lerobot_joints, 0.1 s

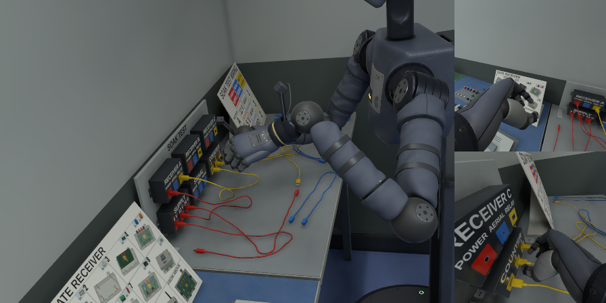R joints 24 13 -18 84 -33 -95 135, 608 -363 89, 63 -24 -74, -38 -92 -2, 14, tips 14 26 124, 15 67 125, 7 43 73, -10 40 65, -22 39 59. L joints 27 55 -1 128 51 -75 70, 534 275 384, 41 -52 -75, -89 -40 -21, 11, tips 15 -29 124, 15 -65 126, 6 -44 74, -10 -40 66, -21 -39 60. Torso joints 758. Base. Camera 474 1423 953, 6 -90 -43, -99 1 -15
{"right_j1.pos": 24.2, "right_j2.pos": 13.5, "right_j3.pos": -18.1, "right_j4.pos": 84.3, "right_j5.pos": -33.1, "right_j6.pos": -95.5, "right_j7.pos": 134.6, "right_grip.pos": 14, "right_thumb_x.pos": 14.4, "right_thumb_y.pos": 26.4, "right_thumb_z.pos": 124.2, "right_index_x.pos": 15.0, "right_index_y.pos": 66.9, "right_index_z.pos": 125.5, "right_middle_x.pos": 6.7, "right_middle_y.pos": 43.4, "right_middle_z.pos": 73.0, "right_ring_x.pos": -9.8, "right_ring_y.pos": 40.3, "right_ring_z.pos": 65.4, "right_little_x.pos": -21.7, "right_little_y.pos": 39.4, "right_little_z.pos": 59.3, "left_j1.pos": 26.6, "left_j2.pos": 54.8, "left_j3.pos": -1.1, "left_j4.pos": 128.4, "left_j5.pos": 51.0, "left_j6.pos": -75.2, "left_j7.pos": 69.7, "left_grip.pos": 11, "left_thumb_x.pos": 14.6, "left_thumb_y.pos": -28.6, "left_thumb_z.pos": 124.2, "left_index_x.pos": 15.0, "left_index_y.pos": -65.2, "left_index_z.pos": 125.9, "left_middle_x.pos": 6.2, "left_middle_y.pos": -43.6, "left_middle_z.pos": 74.1, "left_ring_x.pos": -10.2, "left_ring_y.pos": -40.3, "left_ring_z.pos": 65.8, "left_little_x.pos": -21.1, "left_little_y.pos": -38.7, "left_little_z.pos": 59.7, "t1.pos": 757.5, "forward.pos": 0.0, "left.pos": 0.0, "turn_left.pos": 0.0}

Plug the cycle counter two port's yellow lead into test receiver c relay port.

{"right_j1.pos": 22.7, "right_j2.pos": 16.6, "right_j3.pos": -16.8, "right_j4.pos": 94.4, "right_j5.pos": -31.5, "right_j6.pos": -102.0, "right_j7.pos": 129.9, "right_grip.pos": 14, "right_thumb_x.pos": 14.5, "right_thumb_y.pos": 26.3, "right_thumb_z.pos": 124.2, "right_index_x.pos": 14.8, "right_index_y.pos": 66.5, "right_index_z.pos": 125.4, "right_middle_x.pos": 6.6, "right_middle_y.pos": 43.6, "right_middle_z.pos": 73.2, "right_ring_x.pos": -9.8, "right_ring_y.pos": 40.6, "right_ring_z.pos": 65.0, "right_little_x.pos": -21.3, "right_little_y.pos": 39.4, "right_little_z.pos": 58.7, "left_j1.pos": 26.6, "left_j2.pos": 54.7, "left_j3.pos": -1.2, "left_j4.pos": 128.4, "left_j5.pos": 50.9, "left_j6.pos": -75.2, "left_j7.pos": 69.7, "left_grip.pos": 11, "left_thumb_x.pos": 14.5, "left_thumb_y.pos": -28.2, "left_thumb_z.pos": 124.4, "left_index_x.pos": 14.8, "left_index_y.pos": -65.0, "left_index_z.pos": 125.8, "left_middle_x.pos": 6.2, "left_middle_y.pos": -43.3, "left_middle_z.pos": 74.3, "left_ring_x.pos": -10.3, "left_ring_y.pos": -40.4, "left_ring_z.pos": 65.6, "left_little_x.pos": -20.7, "left_little_y.pos": -38.6, "left_little_z.pos": 59.7, "t1.pos": 758.0, "forward.pos": 0.2, "left.pos": 0.0, "turn_left.pos": 0.0}
